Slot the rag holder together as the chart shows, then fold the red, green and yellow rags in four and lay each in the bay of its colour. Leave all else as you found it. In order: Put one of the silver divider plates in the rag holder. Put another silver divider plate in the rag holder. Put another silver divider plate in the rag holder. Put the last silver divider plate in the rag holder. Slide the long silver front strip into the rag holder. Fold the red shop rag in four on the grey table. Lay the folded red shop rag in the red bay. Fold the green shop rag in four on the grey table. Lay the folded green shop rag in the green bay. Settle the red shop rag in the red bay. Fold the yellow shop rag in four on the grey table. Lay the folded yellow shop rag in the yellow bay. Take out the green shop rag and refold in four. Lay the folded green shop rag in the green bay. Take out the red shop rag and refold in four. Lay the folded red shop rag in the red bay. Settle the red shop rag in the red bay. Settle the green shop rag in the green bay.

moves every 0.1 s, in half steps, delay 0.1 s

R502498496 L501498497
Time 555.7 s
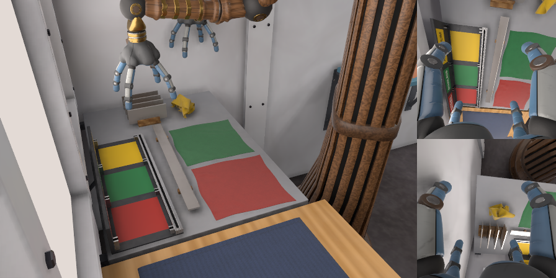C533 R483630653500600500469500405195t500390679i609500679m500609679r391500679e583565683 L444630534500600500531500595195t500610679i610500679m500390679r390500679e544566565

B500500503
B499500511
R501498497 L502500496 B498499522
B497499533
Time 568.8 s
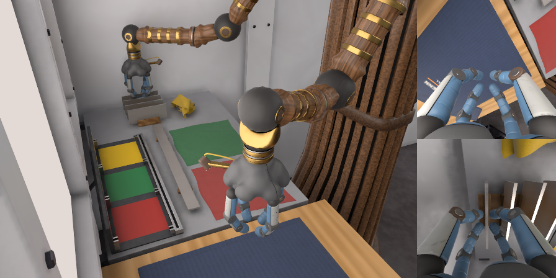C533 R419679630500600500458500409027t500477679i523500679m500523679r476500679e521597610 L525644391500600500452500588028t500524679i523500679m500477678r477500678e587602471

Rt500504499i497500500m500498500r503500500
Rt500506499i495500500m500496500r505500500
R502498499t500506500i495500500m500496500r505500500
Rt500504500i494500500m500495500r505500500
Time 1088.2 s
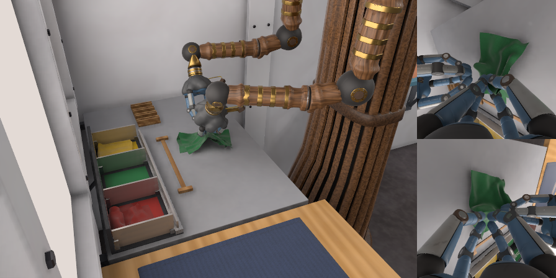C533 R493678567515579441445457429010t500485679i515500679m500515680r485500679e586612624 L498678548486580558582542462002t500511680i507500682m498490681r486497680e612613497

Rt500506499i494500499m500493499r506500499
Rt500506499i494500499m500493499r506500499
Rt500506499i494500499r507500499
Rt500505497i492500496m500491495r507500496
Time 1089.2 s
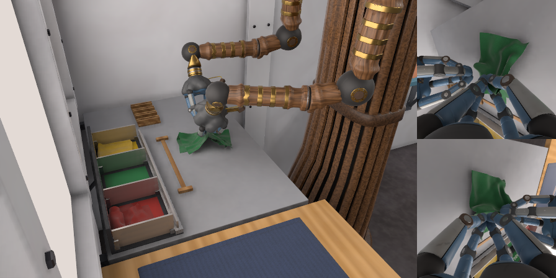C533 R494678567515580442446458428002t500490680i511500681m500511681r489500680e586612624 L498678548486580558582542462002t500511680i507500682m498490681r486497680e612613497

R502500499m499491495
Ri492500496
hold
Rm500491495
hold
Rt500505496
Ri493501496r507500496
hold
Rm500492495r507500496
hold
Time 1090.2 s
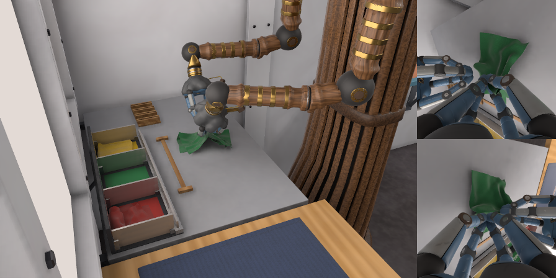C533 R493678567515580442446458428003t500489679i511500680m500511680r489500680e585612624 L498678548486580558582542462002t500511680i507500682m498490681r486497680e612613497

Rr507499496
Rt500505497i494500496m500493496r506499496
R505498497497502499500t500498499i501500498m500500498r499499498
R509496492496506501500t500486499i515500499m499514499r485500499
R513496487494508499500t500477500i526500502m499526502r474500502
R516496484492510498500t500480500i522500500m500522500r479500500 L504500499
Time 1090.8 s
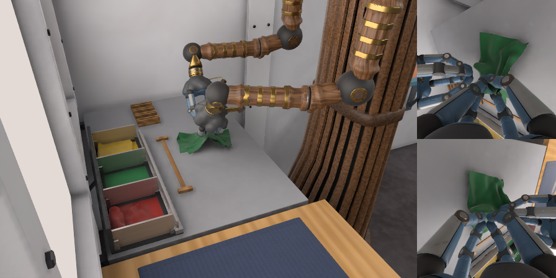C533 R495677565513578439443456431025t500477679i522500679m499521679r478499679e588612625 L498678548486580558582542462002t500511680i507500682m498490681r486497680e612613497

R513496487492508498500t500488500
R510496490494506499500i504500499
Rt500499500
hold
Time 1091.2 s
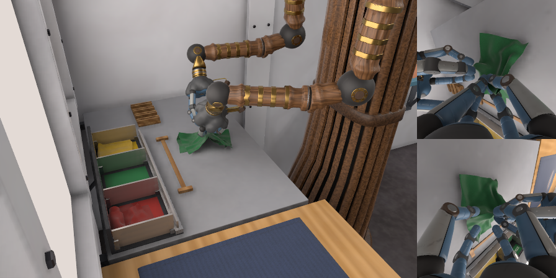C533 R496677563511576436439454435050t500465679i535500679m499535679r465499679e590611627 L498678548486580558582542462002t500511680i507500682m498490681r486497680e612613497

Rt500501500m500499500
Ri499500500r501500500 L502498499
Rt500501500
R503500498t500499500m501500500r500501500
R507508495500502500500t500499500
R509518496
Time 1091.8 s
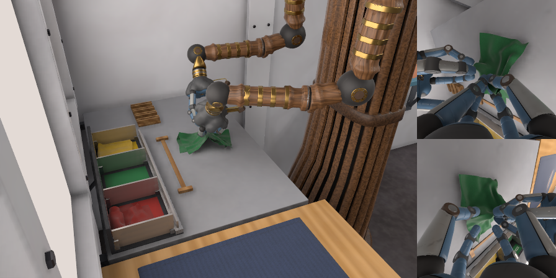C533 R497678563511576435439454436049t500465679i534500679m500534679r466500679e591611627 L498678548486580558582542462002t500511680i507500682m498490681r486497680e612613497

R508530497500502500500i501500500
R506538498
R504534499
R502522499t500503500i496500500m500496500r503500500
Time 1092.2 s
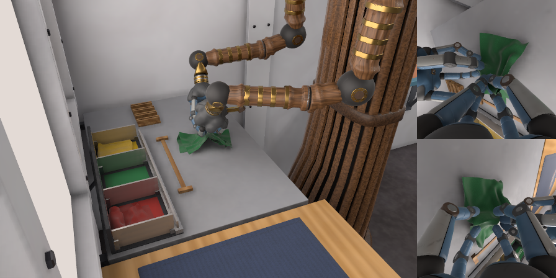C533 R498685562511575435438454436050t500465679i535500679m500534679r465500679e591612627 L498678548486580558582542462002t500511680i507500682m498490681r486497680e612613497

R501510502t500505500i494500500m500494500r505500500
R501502502
R502502503t500505500i494500500m500494500r505500500
R502502503t500505500i494500500m500494500r505500500
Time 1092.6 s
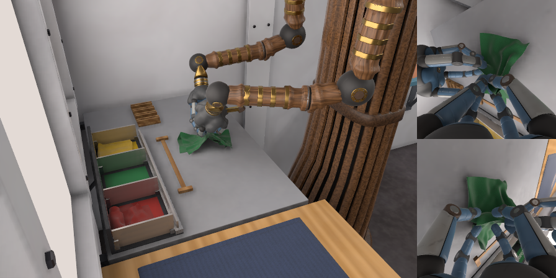C533 R497687563510575435438454436039t500470679i529500679m500528679r470500679e590612627 L498678548486580558582542462002t500511680i507500682m498490681r486497680e612613497

R502502503t500505500i494500500m500494500r505500500
R502502503t500505500i494500500m500494500r505500500
R501502504t500505500i494500499m500494499r505500500
Rt500505500i494500499m500494499r505500500
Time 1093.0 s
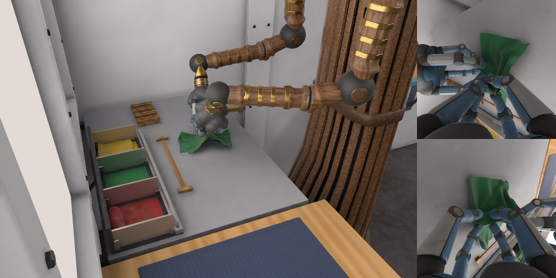C533 R497688564510576435438454436025t500477679i522500679m500522679r476500679e590612627 L498678548486580558582542462002t500511680i507500682m498490681r486497680e612613497

R501502502t500505500i494500500m500494500r505500500
R502502503t500505500i495500500m500495500r506500500
R501502504t500505500i495500500m500495500r506500500
R502502503t500505500i494500500m500494500r506499500
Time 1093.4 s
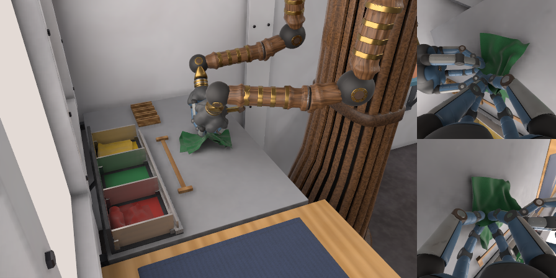C533 R497688564510576435438454436014t500482679i516500679m500516679r481501680e590612626 L498678548486580558582542462002t500511680i507500682m498490681r486497680e612613497

R502502503t500506500i494500500m500494500r507499499
R502502503t500506499i493500499m500493499r508499498
R502500503t500507499i492500498m500491498r508499498
Rt500507499i490500500m500490500r508499499
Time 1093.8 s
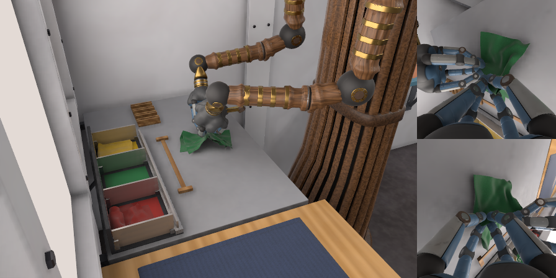C533 R497689565510575435438454436008t500486680i514500681m500514681r485502681e590612626 L498678548486580558582542462002t500511680i507500682m498490681r486497680e612613497

Rt500504498i494500497m500492498r505498498
Rt500509496i487500493m501487493r512498495
Rt500510495i486500491m501485492r513497493
hold
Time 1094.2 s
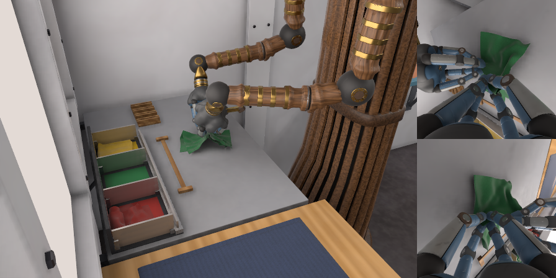C533 R497689565510575435438454436004t500488681i513499682m499512683r487504681e590612626 L498678548486580558582542462002t500511680i507500682m498490681r486497680e612613497

hold
Rt500510495i484501492m501484492r513496493 L502496499
R500496500t500514493i478501488m501478489r519496490
R500486500501500502500t500517490i474501484m501473485r523496486 L503496498
R500474500503498501500i474501484 L505496497501502502500
R500460500506496501500r523497486 L507496495503506501500
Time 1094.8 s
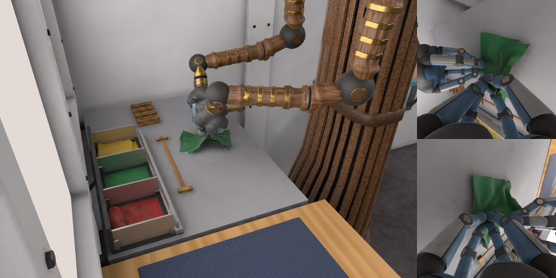C533 R497687565510576436439454436003t500488681i513499682m499511683r487503681e590612627 L498678548486580559582543462002t500511680i507500682m498490681r486497680e612613497

R497452499506496501500 L507496495503508501500
R499458498506496501500 L507496495
R498468497 L505498497500504500500
R499482498
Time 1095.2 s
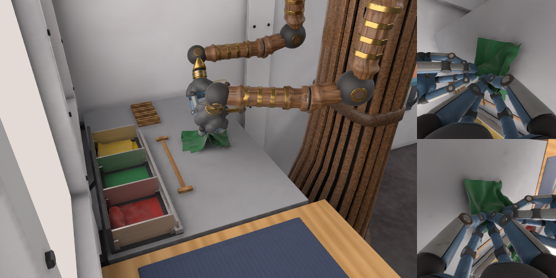C533 R496678565511579439441456432003t500488681i513499682m499511683r487503681e590612627 L499677548488579560580544459002t500511680i507500682m498490681r486497680e611613497

L503498498500502500500
R503498501 L503500498
hold
hold
hold
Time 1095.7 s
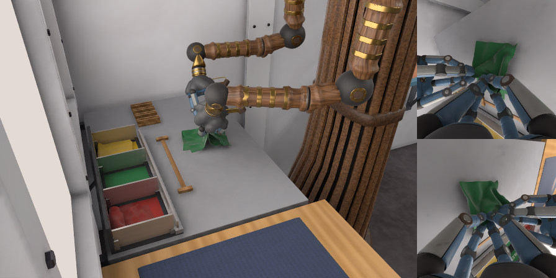C533 R496677565511579439441456432003t500488681i513499682m499511683r487503681e590612627 L499677548489579561580544458002t500511680i507500682m498490681r486497680e611613497

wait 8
R501488494501498502500 L503490493498498501500
R498476487503496505500 L501478487495496503500
R492460471506494508500 L498462472491494504500
R486450454507494510500 L492452457489492505500
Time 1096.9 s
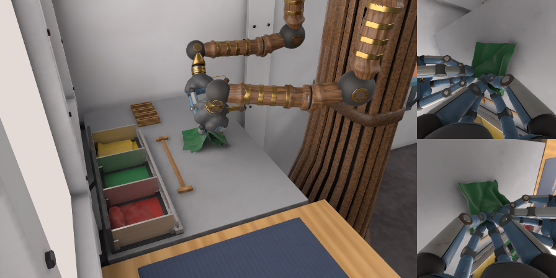C533 R495673562510580441444456430003t500488681i513499682m499511683r487503681e589612626 L499673545486581557580543459002t500511680i507500682m498490681r486497680e613613496

R475456432507492510500 L481458433490492507500
R464470416504492509500 L470472417490492507500
R457484406504492509500 L462486409492490506500
R455494405501492509500 L460496406495490506500
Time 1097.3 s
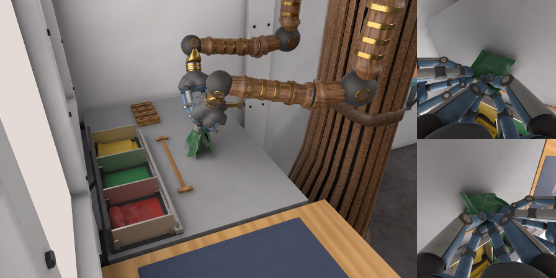C533 R487666545508583445452455425003t500488681i513499682m499511683r487503681e580613618 L492666528478584550581545461002t500511680i507500682m498490681r486497680e612613496

R456498407501492509500 L461498408495492506500
R455496410501494509500 L460498409493492507500
R449498411500494510500 L456500414493492507500
R444500415501494512500 L448502417493492507500
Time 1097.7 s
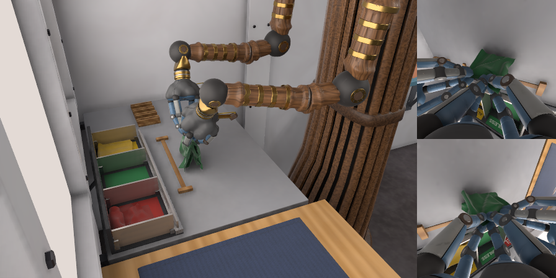C533 R477666524506584446459453422003t500488681i513499682m499511683r487503681e568613604 L483666508471584546581547464002t500511680i507500682m498490681r486497680e605613495

R432504428501496512500 L434504429493494507500
R419508442500498510500 L422508442494496509500
R412510456498500508500 L415510454496498508500
R413510465498502508500 L415510464496498508500
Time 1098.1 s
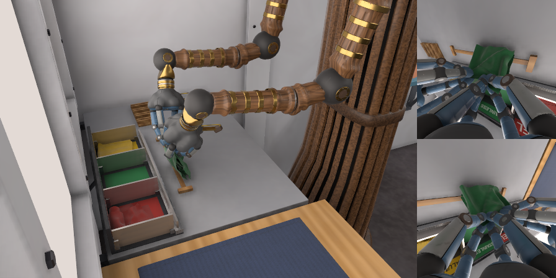C533 R460668510502584446464450421003t500488681i513499682m499511683r487503681e554609590 L466668494465583543579551465002t500511680i507500682m498490681r486497680e590609496

R424508474497502507500e443474449 L426508473495498506500
R438506480497500507500 L439506478
R447506483 L446504481498498504500e435474501
R445506484501502504500 L448506480
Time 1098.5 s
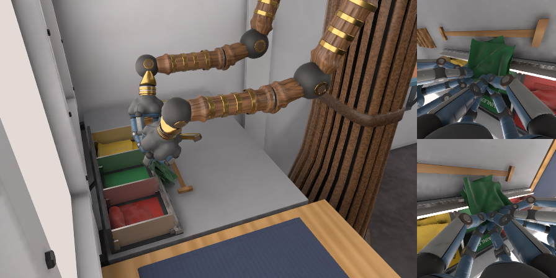C533 R444670504500583444466447422003t500488681i513499682m499511683r487503681e543604580 L450671488463583542577553465002t500511680i507500682m498490681r486497680e575604495

R445506484 L449506482497500502500
R447504483499502503500 L449504482
R458504488 L458504485497498502500
R473502492499500503500 L473502489
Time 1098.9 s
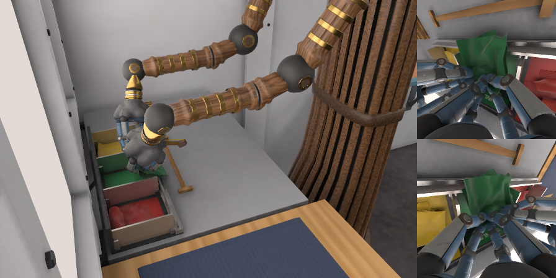C533 R433672500499583444466447422003t500488681i513499682m499511683r487503681e532598575 L439672484462583541577553464002t500511680i507500682m498490681r486497680e563598493

R489498498 L491498494
hold
hold
L503500501
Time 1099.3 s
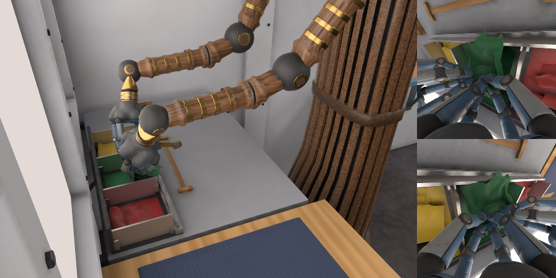C533 R431672500498583444467446422003t500488681i513499682m499511683r487503681e530597574 L438672483461583540577553464002t500511680i507500682m498490681r486497680e562597492

hold
hold
hold
hold
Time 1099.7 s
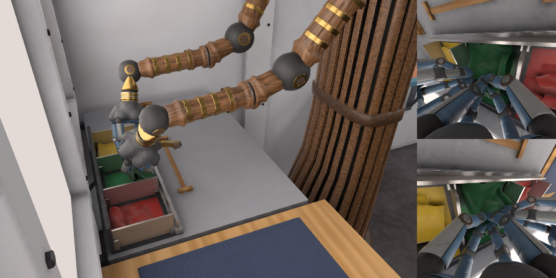C533 R431672500498583444466446422003t500488681i513499682m499511683r487503681e530597574 L437673483461583540577553464002t500511680i507500682m498490681r486497680e562597492

hold
R488500501t500516491i476501485m501476486r522497487 L489498495t500486491i477500487m502521487r520503488
R473502496499500503500t500511494i483501490m501484490r515497491 L474500491499500503500t500490494i487500492m502513491r514503492
R462500490t500500497i498501495m501499494r502497496 L463500484t500501497i505500498m502499496r502503497
R458496488499500506500t500491499i508501497m501511497r493497498 L460496481498500504500t500510499i514500498m502490498r493503499
